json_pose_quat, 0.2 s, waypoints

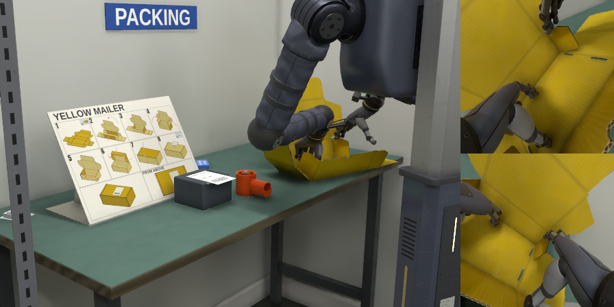R 458 -219 84, -7 -1 -100, 99 14 -7, 96, tips 15 -36 106, 21 130 107, 4 135 105, -13 131 104, -31 125 83. L 454 -44 15, 1 -1 -100, -97 24 -1, 90, tips 12 7 123, 24 -98 125, 8 -98 123, -10 -41 65, -21 -39 58. Base. Camera -991 974 486, 87 -43 -23, -44 -90 0
{"right": {"position": [0.458, -0.219, 0.084], "rotation": [0.024, -0.655, -0.755, 0.028], "gripper": 0.096, "thumb": [0.015, -0.036, 0.106], "index": [0.021, 0.130, 0.107], "middle": [0.004, 0.135, 0.105], "ring": [-0.013, 0.131, 0.104], "little": [-0.031, 0.125, 0.083]}, "left": {"position": [0.454, -0.044, 0.015], "rotation": [0.000, -0.615, 0.788, -0.007], "gripper": 0.090, "thumb": [0.012, 0.007, 0.123], "index": [0.024, -0.098, 0.125], "middle": [0.008, -0.098, 0.123], "ring": [-0.010, -0.041, 0.065], "little": [-0.021, -0.039, 0.058]}, "base": [0.000, 0.000, 0.000]}

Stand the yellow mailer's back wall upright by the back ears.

{"right": {"position": [0.443, -0.223, 0.071], "rotation": [0.033, -0.654, -0.755, 0.037], "middle": [0.004, 0.125, 0.111], "little": [-0.030, 0.125, 0.083]}, "left": {"position": [0.453, -0.038, -0.003], "rotation": [-0.009, -0.621, 0.784, 0.010], "gripper": 0.088, "thumb": [0.015, 0.005, 0.124], "middle": [0.006, -0.098, 0.125], "ring": [-0.010, -0.041, 0.064], "little": [-0.021, -0.039, 0.059]}}
